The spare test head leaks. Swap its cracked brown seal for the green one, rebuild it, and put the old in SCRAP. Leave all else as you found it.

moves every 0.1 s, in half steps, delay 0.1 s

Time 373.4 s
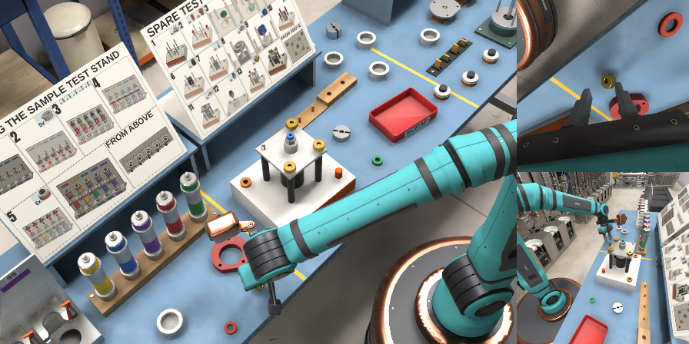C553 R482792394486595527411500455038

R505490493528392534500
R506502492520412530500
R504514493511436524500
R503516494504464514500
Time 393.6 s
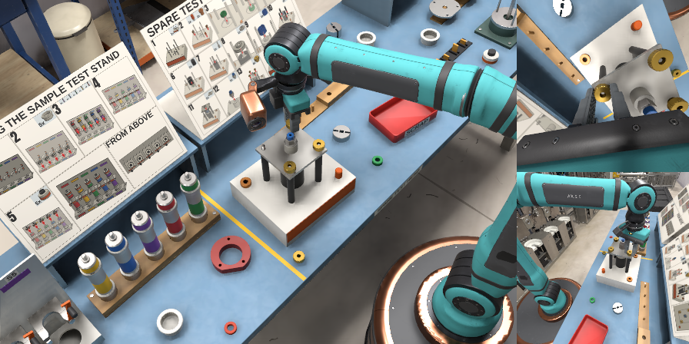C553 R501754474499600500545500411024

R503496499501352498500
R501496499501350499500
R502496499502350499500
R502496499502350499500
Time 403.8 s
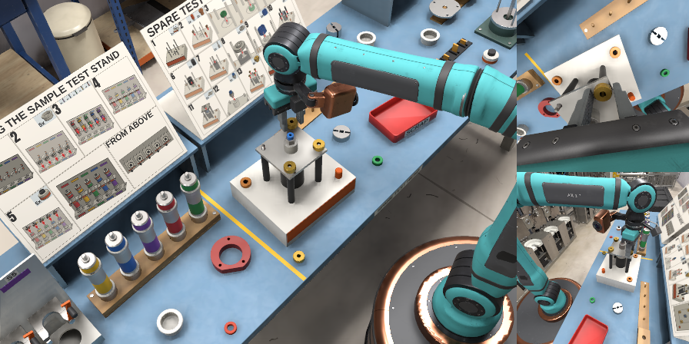C553 R501753474500600500592500539033

R502496499499650502500
R502498500500650502500
R502498500500648502500
R502498499498648501500
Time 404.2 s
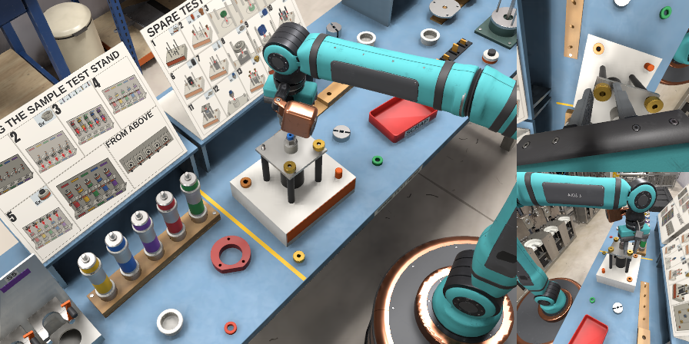C553 R501753474500600500591500458033

R502498499498648501500
R501496499500648503500
R503498499502648501500
R503498499502648501500
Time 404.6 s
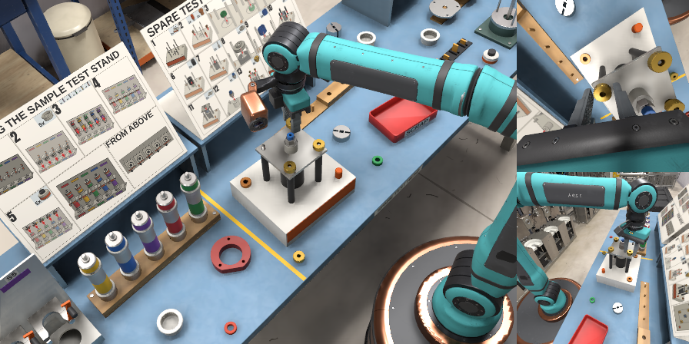C553 R501753474500600500530500405033

R502498498500648500500
R502498498500648502500
R502496500500648502500
R502498499503650501500
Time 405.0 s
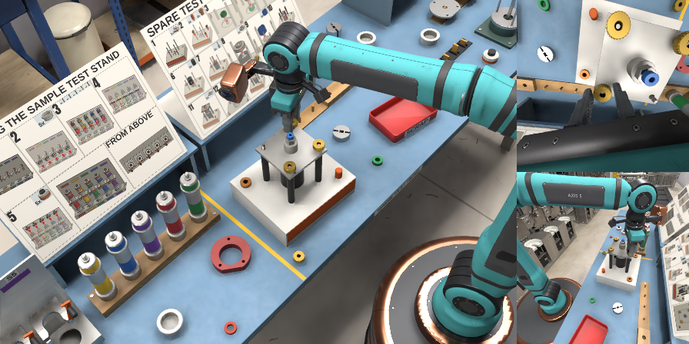C553 R501753474500600499450499413033

R502498499502650499500
R501498498501648498500
R501498498500648500500
R502498501500648500500
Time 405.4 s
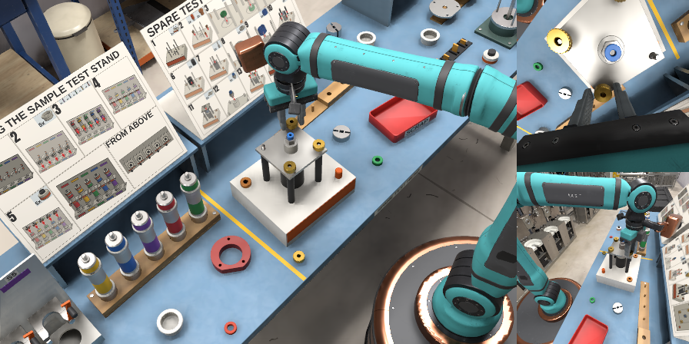C553 R501753474500600500402500479033

R502498500500648500500
R502498500500648498500
R502498499501648497500
R502498499501650497500
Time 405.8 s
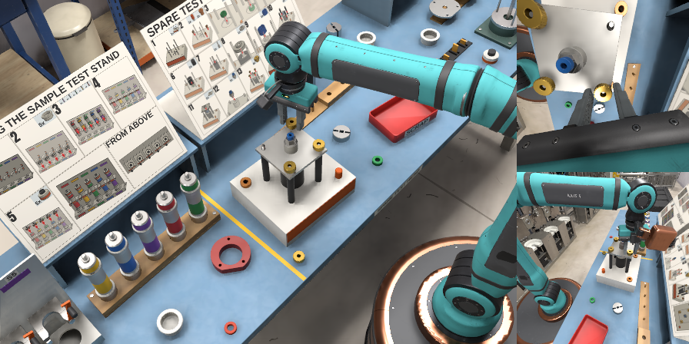C553 R501753474499600499419500558033

R501498499501642499500
R501498498500610500500
R501498498500572500500
R502498499498536499500
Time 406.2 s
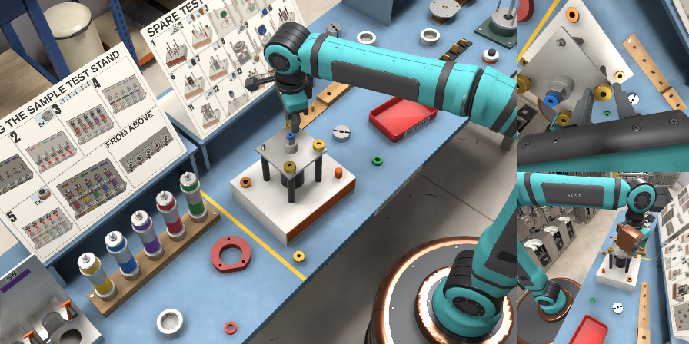C553 R501753474500600500479500598033

hold
hold
R502498500500500500467
hold
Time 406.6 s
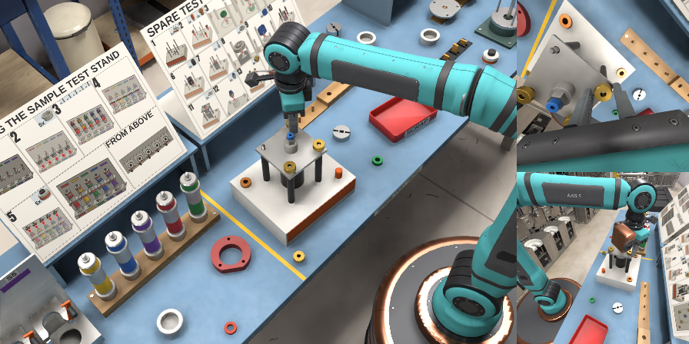C553 R502753474500600500489500599033

hold
R500498498
R500498498500492500500
R500498498500454500500
R500498498500410500500
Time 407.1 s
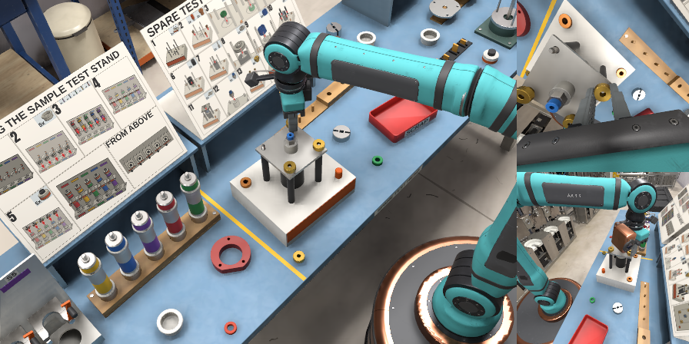C553 R502753474500600500489500599024

R500498498500374500500
R501496498500358500500
R501498498502352501500
R501498498502350501500
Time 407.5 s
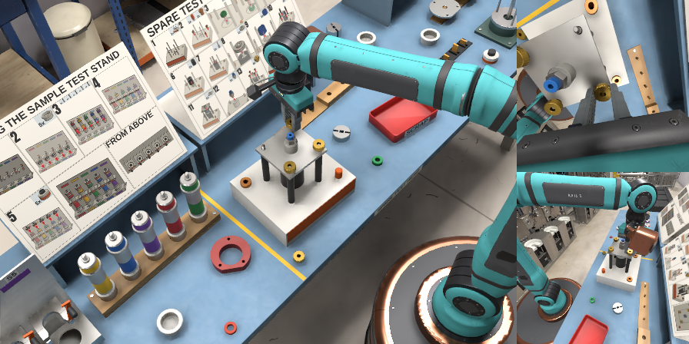C553 R501753474500600500436500577024

R500498497501350502500
R501498497500350500500
R501498498500350500500
R502498498500350502500
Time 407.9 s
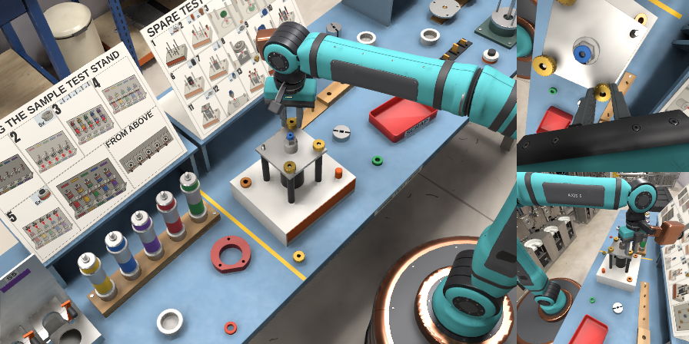C553 R501753475500600500400500505024

R503498496500350502500
R503498497500350500500
R502498497500350500500
R503498497500350500500
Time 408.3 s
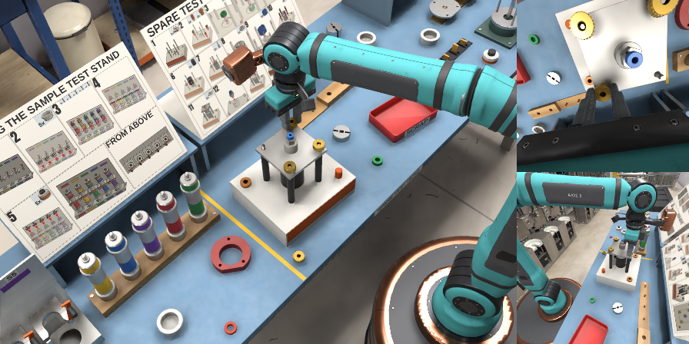C553 R501753475500600500430500429024

R503496498500352500500
R503496497500352500500
R504498497500352500500
R502498498500350500500
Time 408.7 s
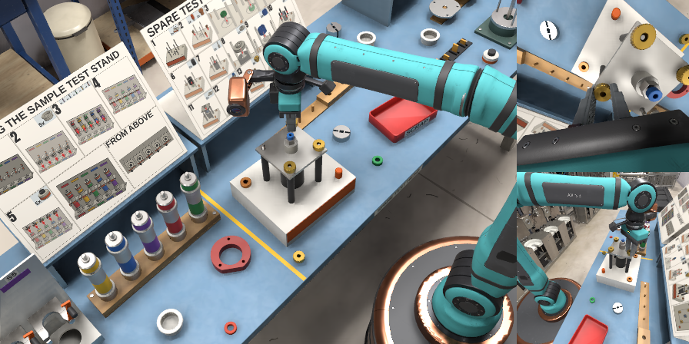C553 R501753474500600500505501400024

R502498499500350500500
R503498499500350500500
R503498500500352500500
R502498499500352500500
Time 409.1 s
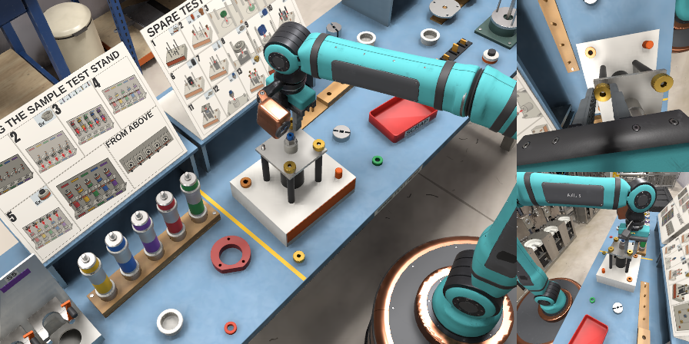C553 R501753474499600500578501437024

R502498499500352500500
R502498499500352500500
R502498498500350500500
R502498498500356500500
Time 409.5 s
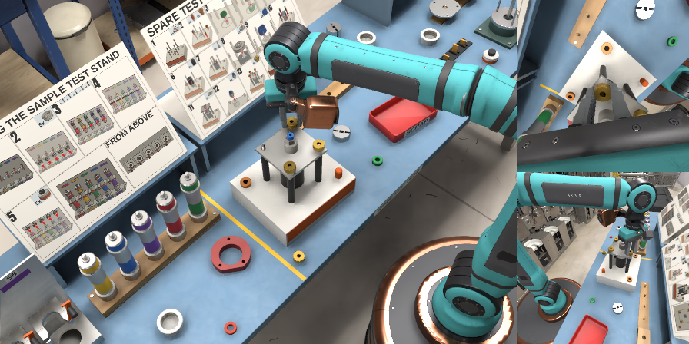C553 R501753474499600500599501515024

R503498499500388500500
R501498498501428498500
R501498499501464499500
hold
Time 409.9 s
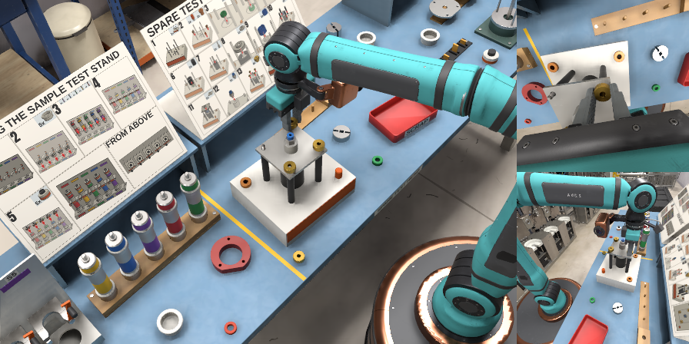C553 R501753474500600500568500574024

hold
hold
hold
R502498499500500500514
R502498499500500500509
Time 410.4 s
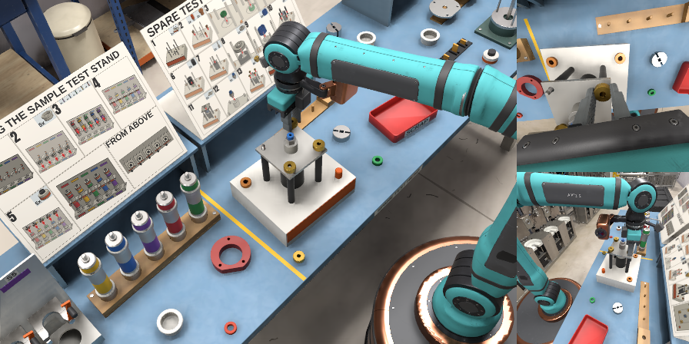C553 R501753474500600500563500578024

hold
hold
R502496499500508500500
R502496499500546500500
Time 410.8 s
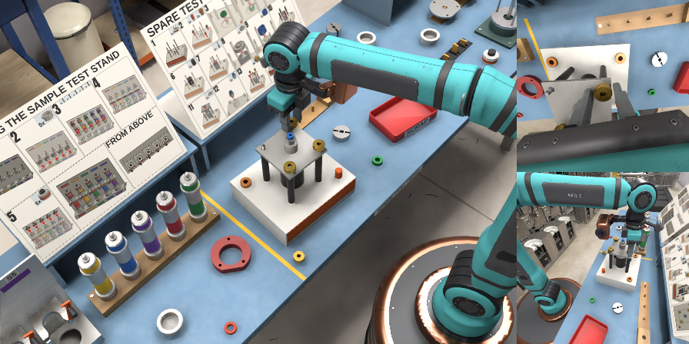C553 R501753474500600500563500578033

R502498499500592500500
R502498499500626500500
R503498500500642500500
R503498499500648500500
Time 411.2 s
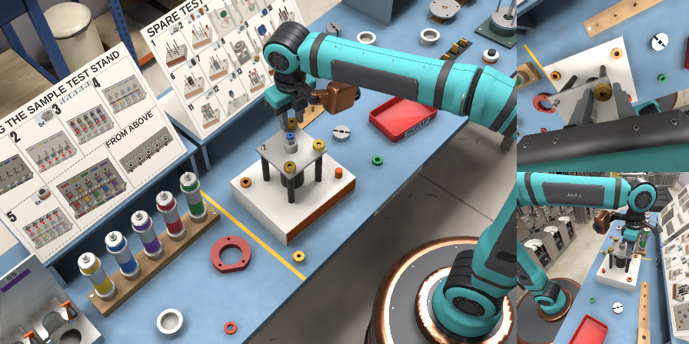C553 R501753474500600500588500548033

R503498499500650500500
R502498498500650500500
R502498500500648502500
R502498499501648502500
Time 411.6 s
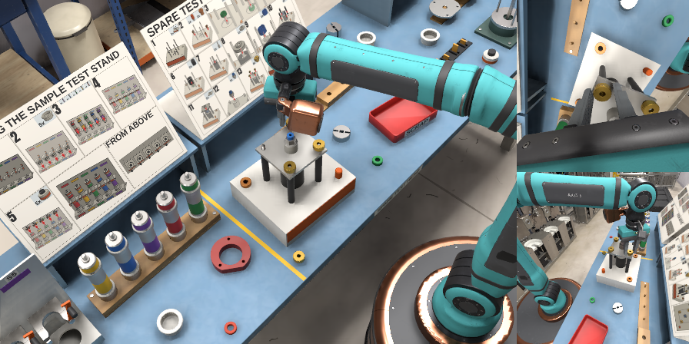C553 R501753474501600500595499468033

R502498499501648502500
R501498499500648500500
R501498498499648502500
R501498498501648503500
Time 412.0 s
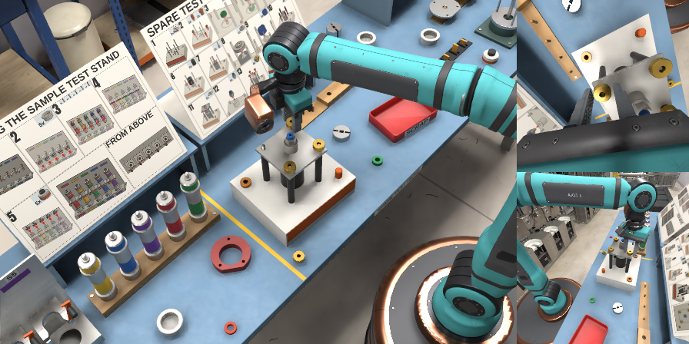C553 R501753474501600500540500408033

R502496498502648502500
R502496500502648500500
R502498500500648500500
R502498499500650500500
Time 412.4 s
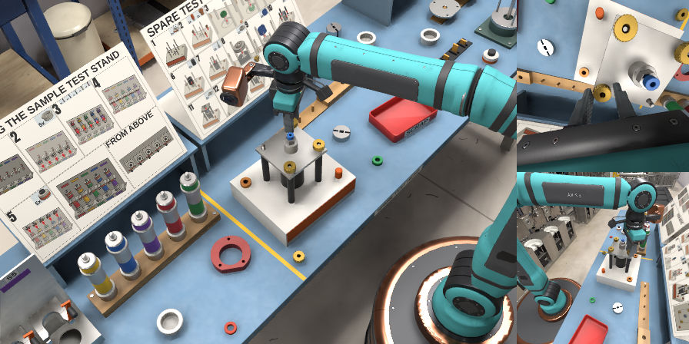C553 R501753474500600500459500409033

R502498499501650502500
R501498498503650500500
R503498499503648499500
R502498501501648498500
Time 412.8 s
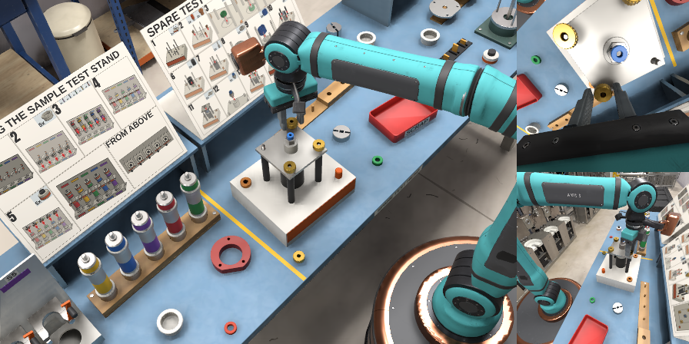C553 R501753474500600500405499469033

R502498500500642500500
R502498500500616500500
R501498497500582500500
R501498497500546500500
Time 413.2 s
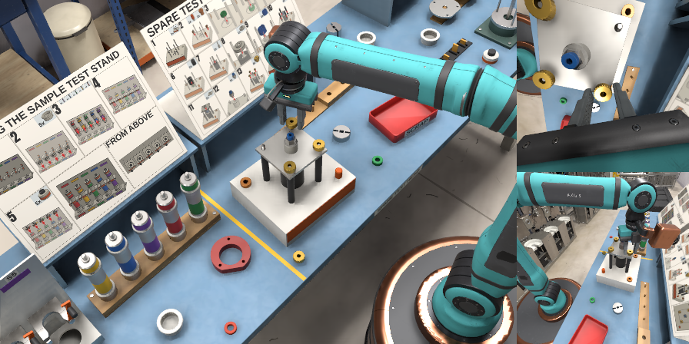C553 R501753474499600500411500546033

hold
hold
R503498500502500499467
hold
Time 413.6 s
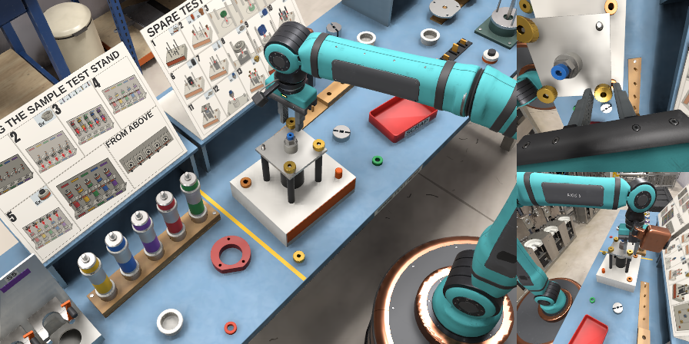C553 R501753474499600500422500563033

hold
R502498499500500500500
R502498499500494500500
R502498499500456500500
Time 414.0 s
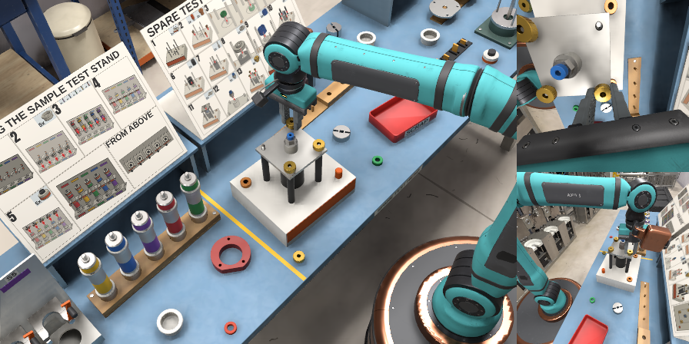C553 R501753474500600500422500563024

R502496499500414500500
R502496499500380500500
R502496499500366500500
R502496499500362500500
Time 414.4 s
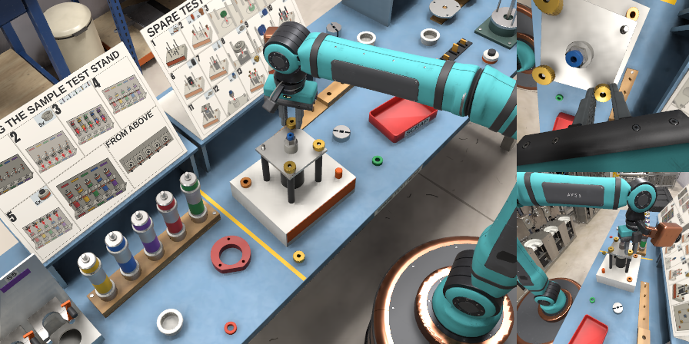C553 R501753474500600500402500522024

R502496498500360500500
R502496498500360500500
R502496499500360500500
R501494498500360500500
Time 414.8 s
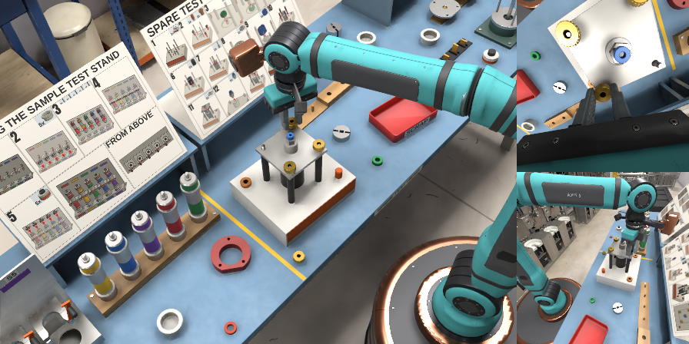C553 R501753474500600500416500446024

R501494498500360500500
R502494499500360500500
R502494499500360500500
R501494497500360500500
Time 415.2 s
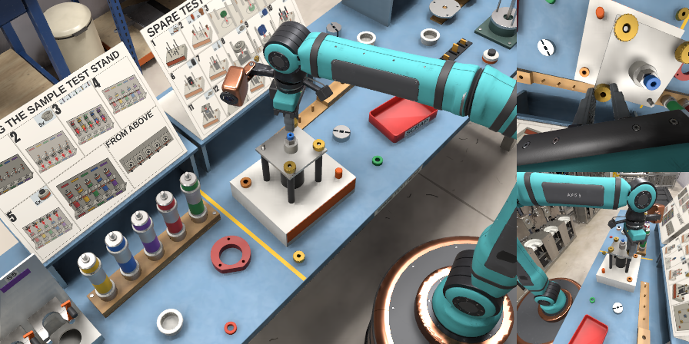C553 R502753474500600500478500402024

R502494498500360500500
R500494498500360500500
R501492498500360500500
R501492498500360500500
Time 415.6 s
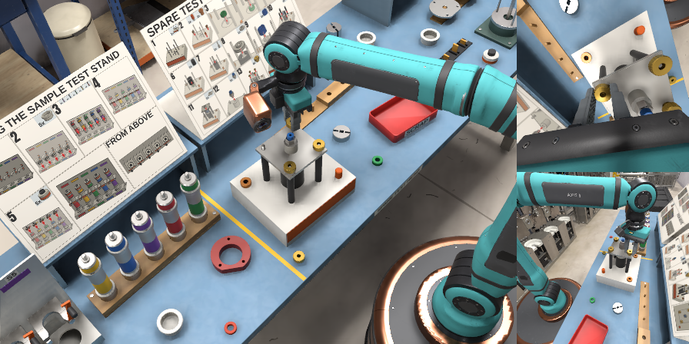C553 R501753474500600500554500416024

R501492498500360500500
R500492497500358500500
R501492497500366500500
R501492497500396500500
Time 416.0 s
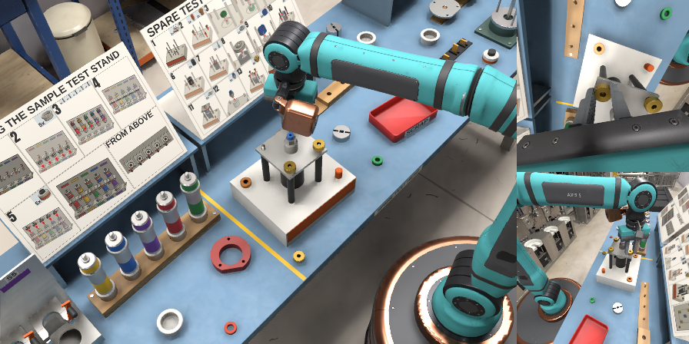C553 R501752474500600500598500479024

R502496498500436500500
R502498498500470500500
R502498498500488500500
hold
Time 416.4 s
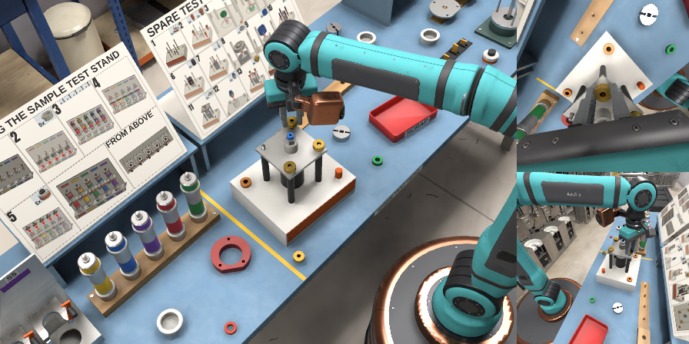C553 R501752474500600500599500516024

hold
hold
R502476498
R504454499500504500500
R513434504500518500500
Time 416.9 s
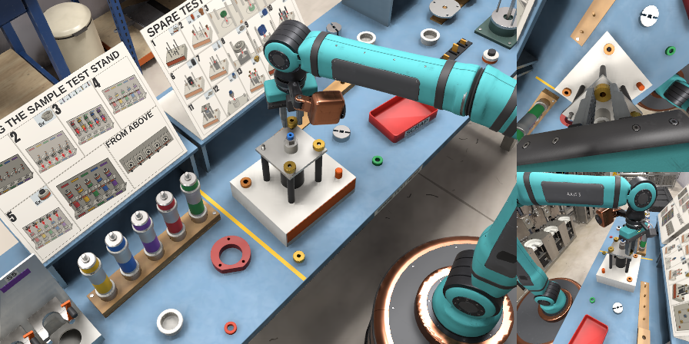C553 R501751474500600500599500517024

R529436511500538500500
R553472522500572500500
R576516531500600500500
R590558538500622500500
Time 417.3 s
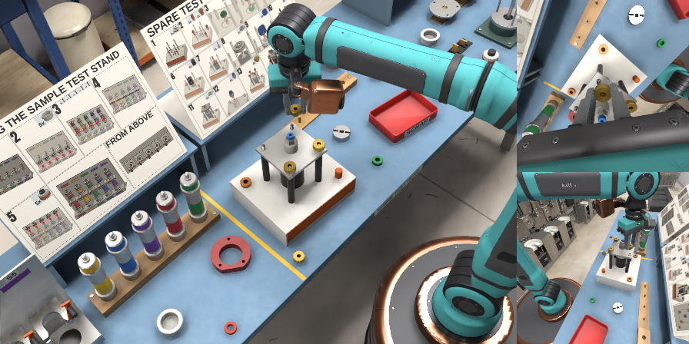C553 R505742476500600500600500499024

R599580539500632500500
R601592542500636500500
R603594541500636500500
R601596541500638500500
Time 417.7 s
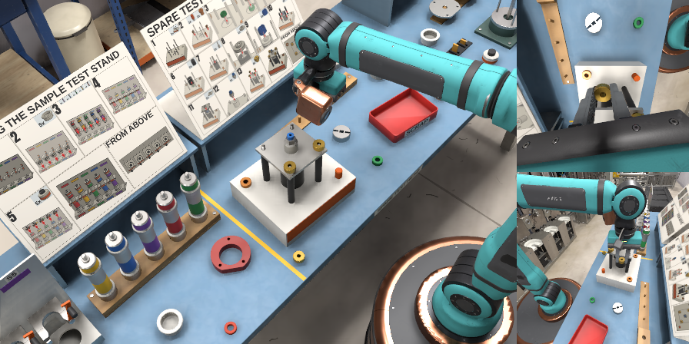C553 R520754482500600499575500434024

R600598539501638498500
R594604537503640499500
R583612535503638499500
R568622528502636500500
